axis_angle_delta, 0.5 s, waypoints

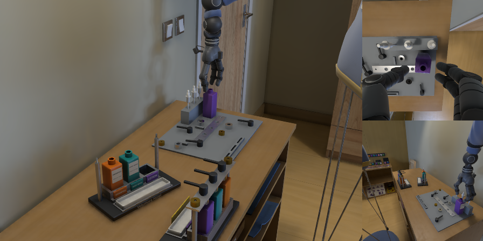R 485 -691 165, 0 0 -100, -55 -83 0, 64, tips 0 -44 176, 15 42 178, -15 42 178. Base. Camera 705 1090 841, -5 -90 -43, -100 5 1

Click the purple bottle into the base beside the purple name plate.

position: -0.1 0.0 -5.1; rotation: -0.07 0.00 -1.00 1.2; gripper: 6.4; thumb: 0.0 0.0 0.0; index: 0.0 0.0 0.0; middle: 0.0 0.0 0.0
base: 0.0 0.0 0.0
